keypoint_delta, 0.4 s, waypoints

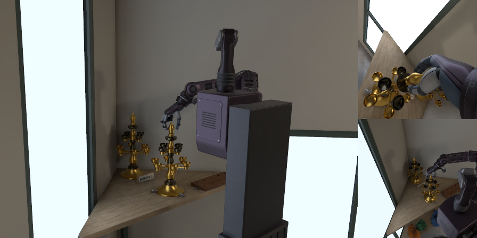R -24 390 1712, 1 100 1, -97 1 -25, 37, tips 13 14 104, 20 64 105, 5 64 106, -8 33 55, -18 33 49. Base. Camera 704, 0 20 98, 100 -2 0

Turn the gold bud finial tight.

R500500499465501527532500474t500507500i500497500m500494499r500500500l500500500 B500500500
